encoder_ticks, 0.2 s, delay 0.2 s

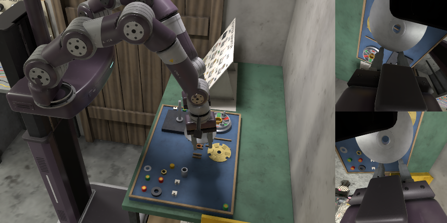R joints -7 52 8 89 0 24 -99, 533 -131 1025, 11 2 -99, 96 27 11, 41. L joints -26 48 19 79 -9 29 -41, 498 -2 1024, 10 3 -99, -96 -26 -11, 40. Torso joints 895. Base. Camera 606 -933 1849, -18 74 -65, 98 22 -2
1968,2645,2137,3060,2051,2325,927,41,1756,2598,2260,2950,1948,2383,1578,40,895,0,0,2048

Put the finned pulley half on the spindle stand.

1831,2597,2171,3129,2033,2274,1079,40,1847,2463,2349,3135,1923,2236,1517,40,895,0,0,2048
